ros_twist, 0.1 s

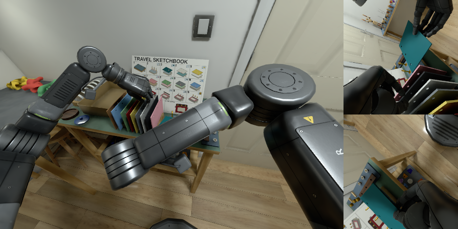R 423 22 919, 96 -22 -17, -22 -22 -95, 0, tips 17 41 124, 22 55 125, 4 52 125, -12 49 122, -28 51 109. L 566 154 966, 42 -6 -91, 14 99 0, 1, tips 15 -35 124, 16 -58 125, 6 -44 75, -9 -40 66, -22 -39 59. Base. Head 4 33. Camera 172 9 1259, 73 6 -68, 7 -100 -1

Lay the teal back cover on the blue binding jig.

right_twist: {linear: {x: 0.004, y: -0.005, z: -0.002}, angular: {x: 0.00, y: 0.00, z: 0.00}}
right_gripper: {position: 0.000}
right_thumb: {thumb_x: 0.000, thumb_y: 0.000, thumb_z: 0.000}
right_index: {index_x: 0.000, index_y: 0.000, index_z: 0.000}
right_middle: {middle_x: 0.000, middle_y: 0.000, middle_z: 0.000}
right_ring: {ring_x: 0.000, ring_y: 0.000, ring_z: 0.000}
right_little: {little_x: 0.000, little_y: 0.000, little_z: 0.000}
left_twist: {linear: {x: 0.004, y: -0.005, z: -0.002}, angular: {x: 0.00, y: 0.00, z: 0.00}}
left_gripper: {position: 0.001}
left_thumb: {thumb_x: 0.000, thumb_y: 0.000, thumb_z: 0.000}
left_index: {index_x: 0.000, index_y: 0.000, index_z: 0.000}
left_middle: {middle_x: 0.000, middle_y: 0.000, middle_z: 0.000}
left_ring: {ring_x: 0.000, ring_y: 0.000, ring_z: 0.000}
left_little: {little_x: 0.000, little_y: 0.000, little_z: 0.000}
cmd_vel: {linear: {x: 0.000, y: 0.000}, angular: {z: 0.00}}
head: {pan: 0.00, tilt: 0.00}
